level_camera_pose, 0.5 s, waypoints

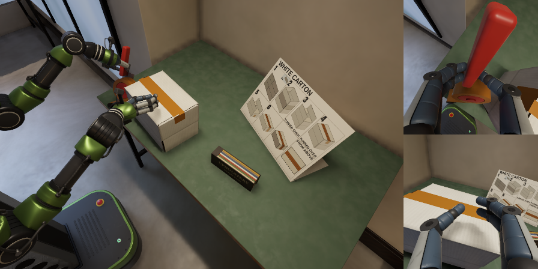R -183 604 597, 68 19 71, 72 -31 -62, 20, tips 0 -19 146, 12 18 147, -12 17 146. L -353 660 846, 17 82 54, 96 0 -30, 16, tips 0 18 145, 12 -14 146, -12 -18 147. Base. Camera 855, 0 81 58, 100 0 0
R454651399568519571572469438020t500500500i500500500m500500500 L412665461517582554596500470016t500500500i500500500m500500500 B500500500

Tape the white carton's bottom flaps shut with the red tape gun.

Ri500501500 L418684483508597524596500470002t500478490i500515494m500524489
